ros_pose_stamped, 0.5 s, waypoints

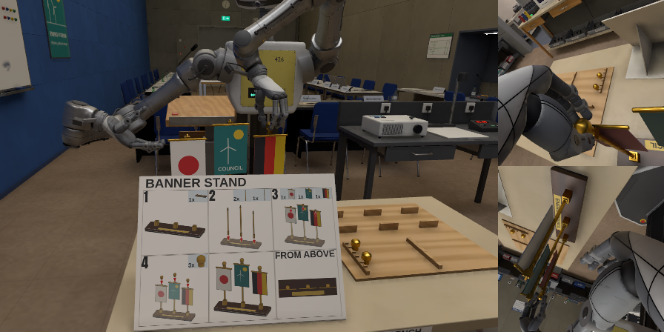R 407 -427 293, 23 91 33, -10 36 -93, 104, tips 9 -10 133, 25 112 135, 7 113 135, -11 113 131. L 469 -69 312, 0 1 -100, -77 -64 -1, 19, tips 16 -33 134, 26 -66 135, 6 -70 135, -12 -63 131. Base. Camera 1481 -293 509, -94 15 -31, 15 99 2
right_pose: {position: {x: 0.4067, y: -0.4273, z: 0.2930}, orientation: {x: -0.564, y: 0.125, z: -0.023, w: 0.816}}
right_gripper: {position: 0.1037}
right_thumb: {thumb_x: 0.0088, thumb_y: -0.0100, thumb_z: 0.1331}
right_index: {index_x: 0.0249, index_y: 0.1123, index_z: 0.1349}
right_middle: {middle_x: 0.0065, middle_y: 0.1127, middle_z: 0.1353}
right_ring: {ring_x: -0.0114, ring_y: 0.1131, ring_z: 0.1313}
left_pose: {position: {x: 0.4692, y: -0.0693, z: 0.3123}, orientation: {x: -0.906, y: 0.424, z: 0.001, w: 0.003}}
left_gripper: {position: 0.0188}
left_thumb: {thumb_x: 0.0157, thumb_y: -0.0330, thumb_z: 0.1340}
left_index: {index_x: 0.0265, index_y: -0.0662, index_z: 0.1355}
left_middle: {middle_x: 0.0064, middle_y: -0.0697, middle_z: 0.1354}
left_ring: {ring_x: -0.0116, ring_y: -0.0629, ring_z: 0.1310}
base: {forward: 0.0000, left: 0.0000, turn_left: 0.000}

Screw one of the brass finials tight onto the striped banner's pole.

right_pose: {position: {x: 0.4069, y: -0.4277, z: 0.2928}, orientation: {x: -0.564, y: 0.124, z: -0.025, w: 0.816}}
left_pose: {position: {x: 0.4691, y: -0.0697, z: 0.3115}, orientation: {x: -0.990, y: 0.142, z: 0.000, w: 0.001}}
left_gripper: {position: 0.0327}
left_thumb: {thumb_x: 0.0145, thumb_y: -0.0264, thumb_z: 0.1340}
left_index: {index_x: 0.0258, index_y: -0.0738, index_z: 0.1355}
left_middle: {middle_x: 0.0065, middle_y: -0.0759, middle_z: 0.1354}
left_ring: {ring_x: -0.0116, ring_y: -0.0741, ring_z: 0.1310}
base: {forward: 0.0000, left: -0.0003, turn_left: -0.001}
